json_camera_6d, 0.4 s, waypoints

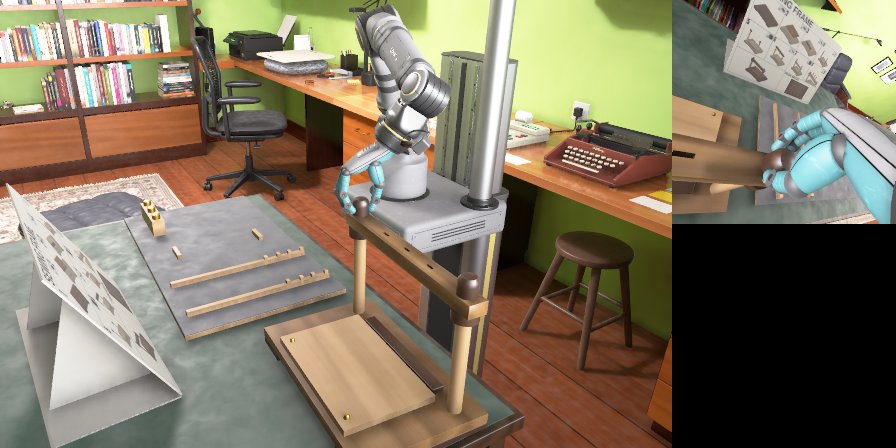R 44 -31 957, 4 92 39, -100 1 8, 21, tips 12 23 104, 20 55 104, 5 58 104. Base. Camera 620, 0 -91 -42
{"arm": {"position": [0.044, -0.031, 0.957], "rotation": [-0.072, 0.394, -0.916, -0.997, 0.007, 0.082], "gripper": 0.021, "thumb": [0.012, 0.023, 0.104], "index": [0.020, 0.055, 0.104], "middle": [0.005, 0.058, 0.104]}, "base": [0.000, 0.000, 0.000]}

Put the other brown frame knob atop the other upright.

{"arm": {"position": [0.041, -0.030, 0.958], "rotation": [-0.583, 0.328, -0.744, -0.813, -0.220, 0.539], "gripper": 0.021, "thumb": [0.012, 0.022, 0.104], "index": [0.020, 0.056, 0.104], "middle": [0.005, 0.059, 0.105]}, "base": [0.000, 0.000, 0.000]}
